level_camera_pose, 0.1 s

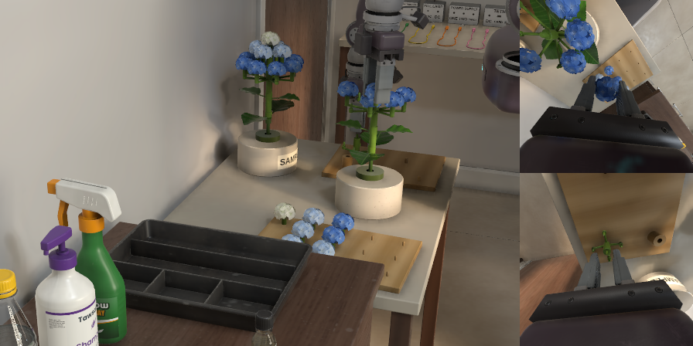R 249 640 1939, 1 100 0, -30 0 -95, 26. L 226 440 1522, -1 100 0, 32 0 -95, 38. Base. Camera 1446, 1 37 93, 100 -2 0
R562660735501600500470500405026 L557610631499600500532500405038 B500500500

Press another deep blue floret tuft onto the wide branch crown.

L556605640500600501533501406029
